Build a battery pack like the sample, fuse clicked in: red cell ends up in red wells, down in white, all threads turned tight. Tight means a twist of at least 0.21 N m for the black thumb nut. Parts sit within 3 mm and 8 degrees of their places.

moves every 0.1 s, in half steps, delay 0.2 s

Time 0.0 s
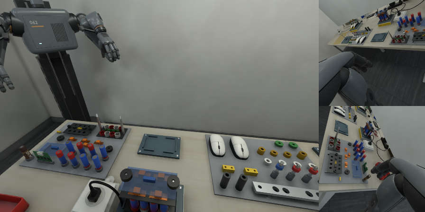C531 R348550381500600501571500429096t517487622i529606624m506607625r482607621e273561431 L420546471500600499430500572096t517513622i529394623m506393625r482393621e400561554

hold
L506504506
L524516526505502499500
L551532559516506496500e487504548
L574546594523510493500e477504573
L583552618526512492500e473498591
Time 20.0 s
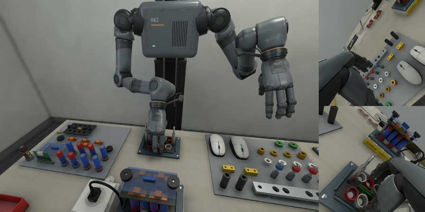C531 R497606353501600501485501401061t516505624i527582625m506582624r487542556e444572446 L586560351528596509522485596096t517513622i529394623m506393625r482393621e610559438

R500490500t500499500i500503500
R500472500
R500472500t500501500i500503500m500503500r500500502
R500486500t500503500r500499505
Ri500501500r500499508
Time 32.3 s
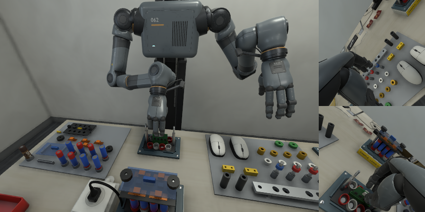C531 R498591355500600498485498401010t516534623i525560624m506560625r487540566e438569439 L586560351528596509522485596096t517513622i529394623m506393625r482393621e610559438

hold
hold
R500468500500484500500t500498500i500502500m500501500
R490440497500468500500t500494500i501505500m500505500
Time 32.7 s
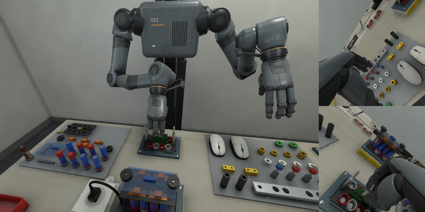C531 R498591355500600498485498401010t516534623i525560624m506560625r487540566e438569439 L586560351528596509522485596096t517513622i529394623m506393625r482393621e610559438

R454440487502454501500e437474485
R417456475502446501500e408462498
R389482468503440499500
R379506464503436499500
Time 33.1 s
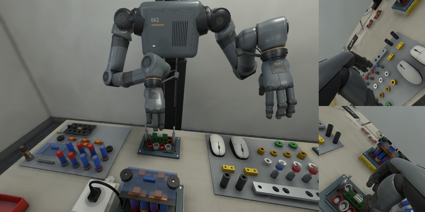C531 R491581353500600498512498401020t516529623i525565624m506565625r487540566e425564437 L586560351527596509522485596096t517513622i529394623m506393625r482393621e610559437

R377518463502436501500
R379518464502440501500
R391518467502446501500
R409518473501454498500
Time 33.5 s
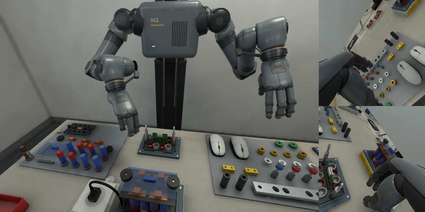C531 R465582345500600500556500417021t516528623i525565624m506565625r487540566e405551439 L586560351527596509522485596096t517513622i529394623m506393625r482393621e610559437

R436522482501466498500
R460524490500476500500
R481516496
R496506500500496500500
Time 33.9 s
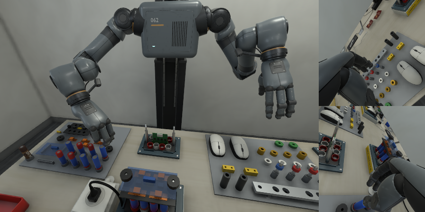C531 R448587339501600500578500438021t516528623i525565624m506565625r487540566e401544436 L586560351528596509522485596096t517513622i529394623m506393625r482393621e610559437

hold
hold
R497516501502500501500
R496530502
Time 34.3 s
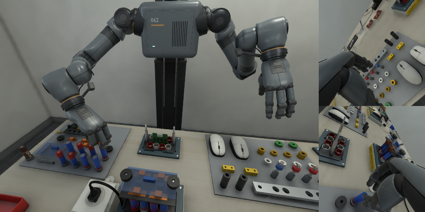C531 R446588339501600500581499441021t516528623i525565624m506565625r487540566e401544436 L586560351528596509522485596096t517513622i529394623m506393625r482393621e610559437

R498532503
R499528502
R499516502
hold
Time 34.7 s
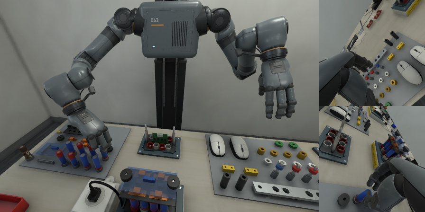C531 R446594339501600501581500441021t516528623i525565624m506565625r487540566e402546436 L586560351528596509522485596096t517513622i529394623m506393625r482393621e610559437

R500500500
hold
Rt501503500i500498500m500497500
Rt501505500i500496500m500495500
Rm500495500
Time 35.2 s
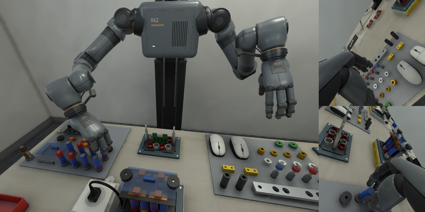C531 R446596339500600501581500441020t516528623i525565624m506565625r487540566e402546436 L586560351528596509522485596096t517513622i529394623m506393625r482393621e610559437

Rt500504500i500496500m500495500
Rt500499500i500498500m500495500
Ri500501500m500497500
Rt500505499i500499500m500499499
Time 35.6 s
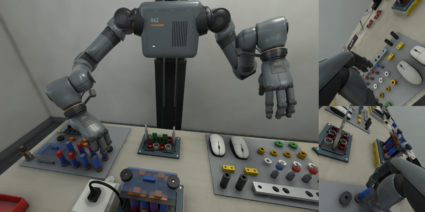C531 R446595339500600501581500441013t517531624i525561625m506559625r487540566e402546436 L586560351528596509522485596096t517513622i529394623m506393625r482393621e610559437

Rt501511497i500497499m500498498r500500497
Rt501509498i500497499m500499499
Rt500505499m500498499r500500497
Rt500505499i500496499m500497499r500500497
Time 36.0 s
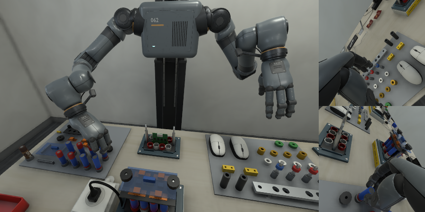C531 R446596339500600501581500441011t517533623i525562625m506559625r487540564e402546436 L586560351528596509522485596096t517513622i529394623m506393625r482393621e610559437

Rt501507498r500500497
hold
R500496500t501509498i500495499m500496498r500500497
R502478501
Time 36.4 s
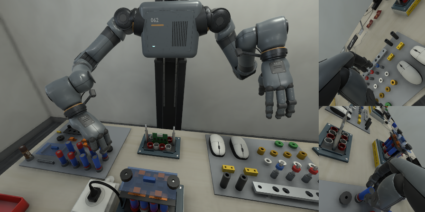C531 R446596339500600501581500441011t517533623i525562625m506559625r487540561e402546436 L586560351528596509522485596096t517513622i529394623m506393625r482393621e610559437

R508456502m500495498r500501497
R527444514500494500500
R550440526500486500500t501509497i500494498
R566444533500484500500t501510497r500501499
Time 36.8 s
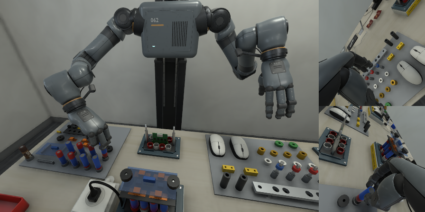C531 R448588340500600501582500442011t517533624i525561625m506559624r487541558e401544436 L586560351528596509522485596096t517513622i529394623m506393625r482393621e610559437

R573450537500484500500t501511497m500495498
R575452538501484498500r500501499
R575454538501484498500
R575456538501484498500
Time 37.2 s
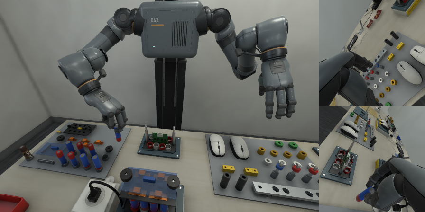C531 R464576348500600500588500453010t517533623i525561625m506559624r487542557e401543435 L586560351528596509522485596096t517513622i529394623m506393625r482393621e610559437

R577456539499484497500
R580464541499484497500
R577480539501484498500
R553524528501484498500
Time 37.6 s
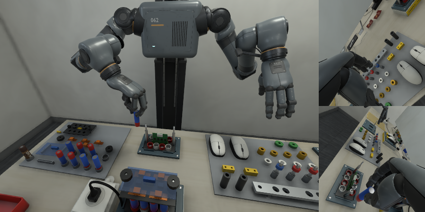C531 R480567357502600500593498464010t517533623i525561625m506559624r486543556e403543430 L586560351528596509522485596096t517513622i529394623m506393625r482393621e610559437

R529564513498486499500
R510584506500486500500e516528517
R502580504501486498500
R499564502499490497500
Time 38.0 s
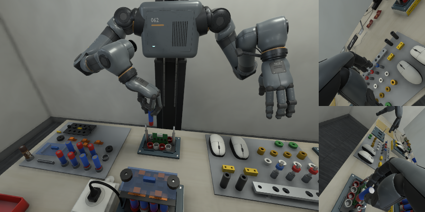C531 R488577361502600500597498475010t517533623i525561625m506559624r486543556e406547430 L586560351528596509522485596096t517513622i529394623m506393625r482393621e610559437

R500546500498494499500
R500526500
hold
hold
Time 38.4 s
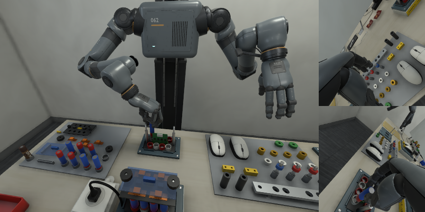C531 R489588362503600500598497480010t517533623i525561625m506559624r486543556e408550432 L586560351528596509522485596096t517513622i529394623m506393625r482393621e610559437

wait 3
R500502500503500499500
R500506500
R500508500
R499510502
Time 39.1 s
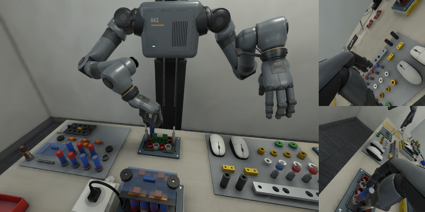C531 R489589362503600501598497480010t517533623i525561625m506559624r486543556e408550432 L586560351528596509522485596096t517513622i529394623m506393625r482393621e610559437

R499510502
R500512500
R500512500
R500512500
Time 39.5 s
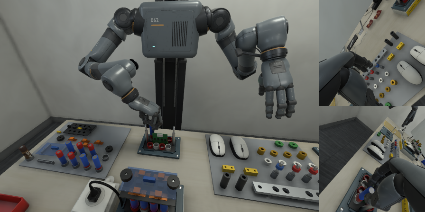C531 R488591362503600501598497480010t517533623i525561625m506559624r486543556e408551433 L586560351528596509522485596096t517513622i529394623m506393625r482393621e610559437

R500510500
hold
hold
hold
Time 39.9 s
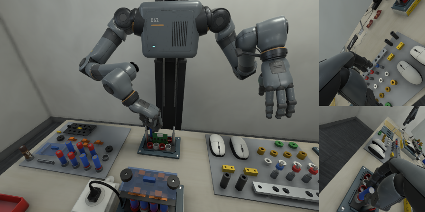C531 R488593362503600501598497480010t517533623i525561625m506559624r486543556e409551433 L586560351528596509522485596096t517513622i529394623m506393625r482393621e610559437

hold
Rt502510497m500496498
Rt501504499i500497499m500498499
Rt500499500i500501500m500501500
Ri500501500
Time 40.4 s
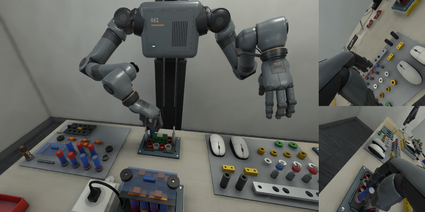C531 R488593362503600501598497480010t517533623i525561625m506559624r486543556e409551433 L586560351528596509522485596096t517513622i529394623m506393625r482393621e610559437

Rt500498500i500502500m500502500
Rt500498500i500502500m500502500
Rt500496500i500504500m500504500
hold
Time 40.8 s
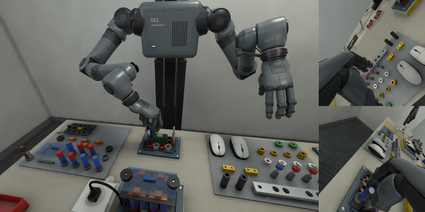C531 R488593362503600501598497480014t517531624i525563625m506561625r486543556e409551433 L586560351528596509522485596096t517513622i529394623m506393625r482393621e610559437

Rt500498500i500501500m500504500r500499502
Rm500502500r500499505
Rr500498506
Rr500498506
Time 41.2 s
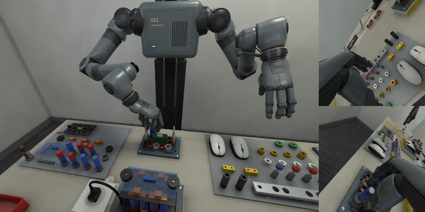C531 R488593362503600501598497480021t517528624i525566625m506565625r487542557e409551433 L586560351528596509522485596096t517513622i529394623m506393625r482393621e610559437

R500498500r500499505
R500484500r500500504
R500462500
R490444497500506500500
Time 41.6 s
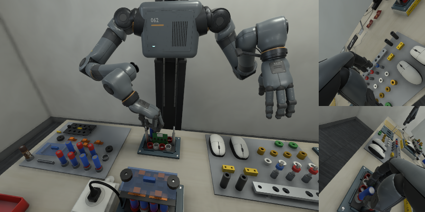C531 R488593362503600501598497480021t517528624i525566625m506565625r487540565e408551433 L586560351528596509522485596096t517513622i529394623m506393625r482393621e610559437

R477432491500514500500
R455446482500518500500
R429476474502518501500
R414502469502518501500
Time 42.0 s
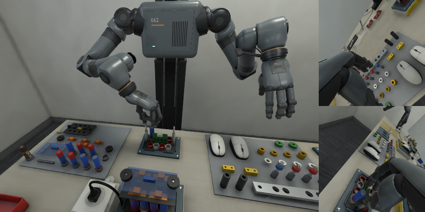C531 R485580360503600501596497473021t517528624i525566625m506565625r487540566e405547433 L586560351527596509522485596096t517513622i529394623m506393625r482393621e610559437

R410514467499518502500
R414520469499518502500
R414520469502518501500
R413520471502518501500
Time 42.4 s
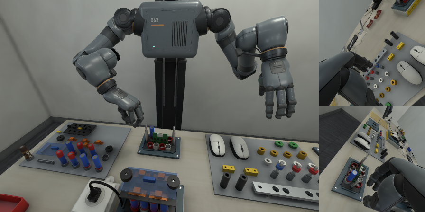C531 R467581353502600501592498460021t517528624i525566625m506565625r487540566e400544438 L586560351528596509522485596096t517513622i529394623m506393625r482393621e610559437

R414520469499518502500
R418520469499518502500
R423518472501516503500
R436514478499512502500
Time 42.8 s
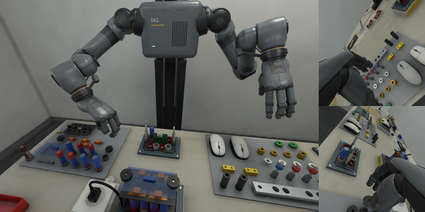C531 R448586346502600501585499448021t517528624i525566625m506565625r487540566e398542440 L586560351527596509522485596096t517513622i529394623m506393625r482393621e610559437

R454510484499508502500
R473506491
R490500497500502500500
R500500500500502500500
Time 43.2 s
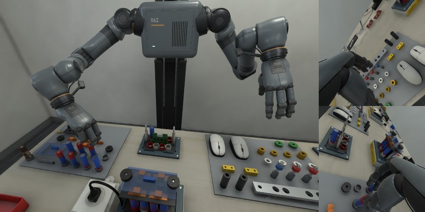C531 R435589341501600501581500441021t517528624i525566625m506565625r487540566e397541439 L586560351528596509522485596096t517513622i529394623m506393625r482393621e610559437

hold
hold
R500512500
R500526500499500502500
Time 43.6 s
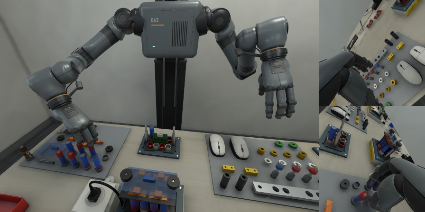C531 R435589341501600501580500440021t517528624i525566625m506565625r487540566e397541440 L586560351528596509522485596096t517513622i529394623m506393625r482393621e610559437

R500532500
R500528500
R500518500
hold
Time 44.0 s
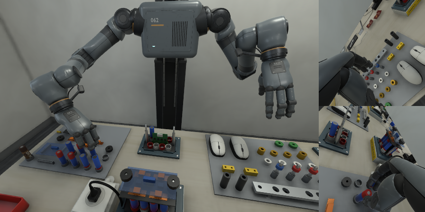C531 R435594341500600501580500440021t517528624i525566625m506565625r487540566e399543440 L586560351528596509522485596096t517513622i529394623m506393625r482393621e610559437

hold
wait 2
Rt500504500i500496500m500496500
Rt500505500i499495500m500495500
Rt500505500i499494500m500495500
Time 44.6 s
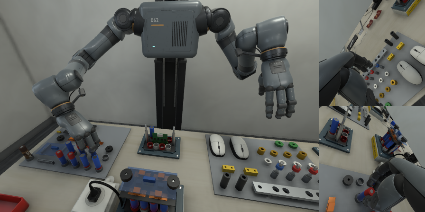C531 R435596341500600501580500440021t517528624i525565625m506565625r487540566e399543440 L586560351528596509522485596096t517513622i529394623m506393625r482393621e610559437

Rt500505500i499494500m500495500
Rt500500499i500499500m500495500
Rt500504499i500498499m500499499
Rt501509497i500496498m500498498r500500499
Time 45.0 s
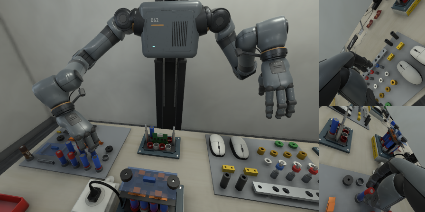C531 R435595341500600501580500440012t517531624i525560625m506560625r487540566e399543440 L586560351528596509522485596096t517513622i529394623m506393625r482393621e610559437

Rt501512497i500495498m500498498r500500497
Rt501509498
Rm500496499r500500497
Rr500500497
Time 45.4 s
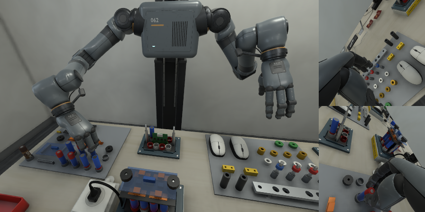C531 R435596341500600501580500440011t516533623i525560625m506560624r487540565e399543440 L586560351528596509522485596096t517513622i529394623m506393625r482393621e610559437

hold
Rr500500497
R500492500
R500472500500502500500r500500497
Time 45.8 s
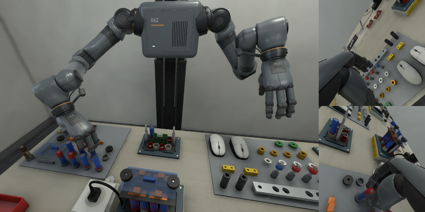C531 R435596341500600501580500440011t516533624i525560625m506560625r487540561e399543440 L586560351528596509522485596096t517513622i529394623m506393625r482393621e610559437

R500446500500508500500
R503420502500524500500
R517406506500538500500r500501499
R555416514500546500500t502509498m500496498e498500515
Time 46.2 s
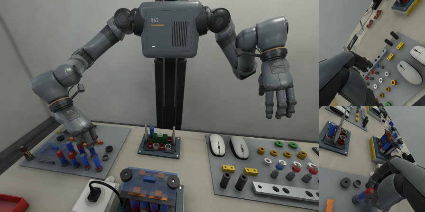C531 R435587341500600501577500436011t516533624i525560625m506560625r487540558e396540441 L586560351528596509522485596096t517513622i529394623m506393625r482393621e610559437

R590440521500550500500t502511497i500495499r500501499e513520506
R611464525500552500500t502512496i499494498m500495497r500501499e527534490
R620478526500552500500r500501499e540544473
R621482524498552499500r500501499e554550458
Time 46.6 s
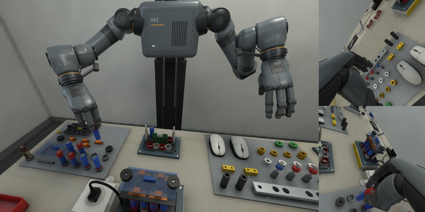C531 R448571345500600501550501414011t517533624i525560625m506560625r487541557e398543442 L586560351528596509522485596096t517513622i529394623m506393625r482393621e610559438

R620484526498552499500t501511497
R620486526498552499500m500495498
R622486527500552500500
R620490526500552500500
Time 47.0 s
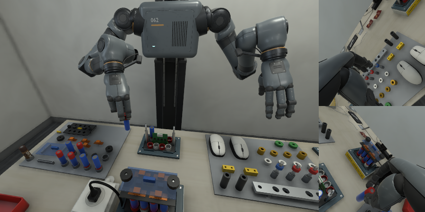C531 R475567351500600500513500401010t517533623i525560625m506559624r486543556e413554431 L586560351528596509522485596096t517513622i529394623m506393625r482393621e610559437

R616502525500550500500
R594536522500550500500
R567566517500548500500
R533582511500542500500
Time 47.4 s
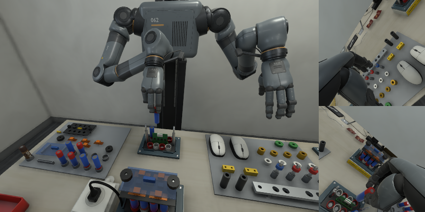C531 R501567357500600500475500403010t517533623i525560625m506560624r486543556e437560418 L586560351528596509522485596096t517513622i529394623m506393625r482393621e610559437

R508580502500534500500e524516519
R498566499500522500500
R497546501500514500500
R499522502
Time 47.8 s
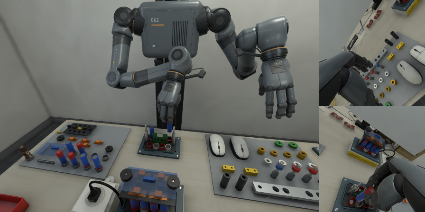C531 R507584359500600500448500415010t517533623i525560625m506560624r486543556e445564422 L586560351528596509522485596096t517513622i529394623m506393625r482393621e610559438

hold
R500500500
hold
hold
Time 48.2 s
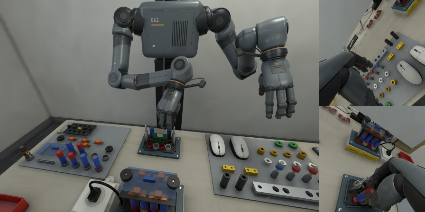C531 R507588359500600500444500417010t517533623i525560625m506560624r486543556e445564423 L586560351528596509522485596096t517513622i529394623m506393625r482393621e610559438

R500502500499500497500
R500506500499502497500
R500510500
R500510500
R500510500
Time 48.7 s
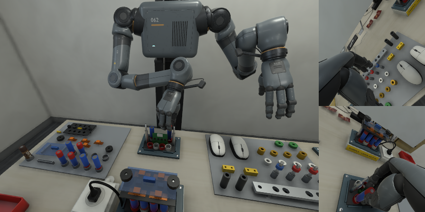C531 R507589359501600500443500418010t517533623i525560625m506560624r486543556e445565424 L586560351528596509522485596096t517513622i529394623m506393625r482393621e610559438

R500512500
R500512500
R500510500
R500508500
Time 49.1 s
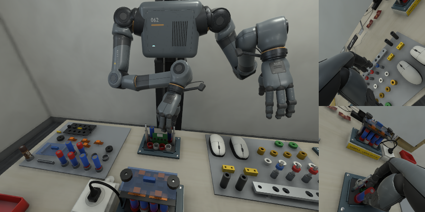C531 R507592359501600500443500418010t517533623i525560625m506560624r486543556e445565424 L586560351528596509522485596096t517513622i529394623m506393625r482393621e610559438

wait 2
Rt501509498i500495499m500496499
Rt500503499i500498499m500499499
Rt500499500i500501500m500501500
Rt500499500i500501500
Rt500498500i500502500m500502500
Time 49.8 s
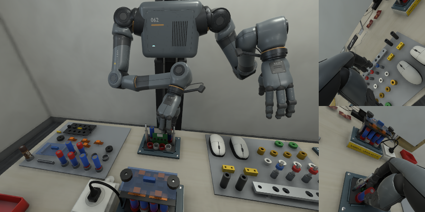C531 R507593359501600500443500418013t516532624i525561625m506561624r486543556e445565424 L586560351528596509522485596096t517513622i529394623m506393625r482393621e610559438

Rt500498500i500502500m500502500
Rt500496500i500504500m500504500
Rt500498500m500503500r500500501
Rr500499505
Rm500501500r500499506
Rr500499505
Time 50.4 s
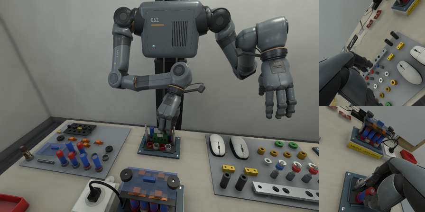C531 R507593359501600500443500418020t516528624i525565625m506565624r487542558e445565425 L586560351528596509522485596096t517513622i529394623m506393625r482393621e610559438

Rr500499505
R500498500r500499504
R500478500r500499504
R498452499
